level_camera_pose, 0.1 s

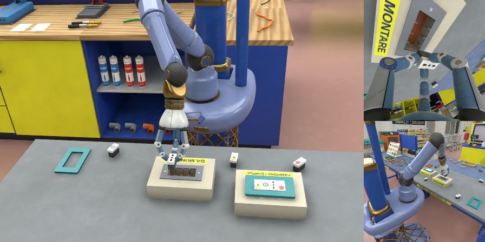R -69 731 963, -9 90 -42, -16 -43 -89, 21, tips 0 -18 145, 16 9 145, -16 9 145. Base. Camera 847, -3 53 85, 100 6 0
R483683491491590458484457411021t500500500i500500500m500500500 B500500500

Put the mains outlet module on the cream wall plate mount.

R490685492493591458486458410006t500509496i485494492m515494492
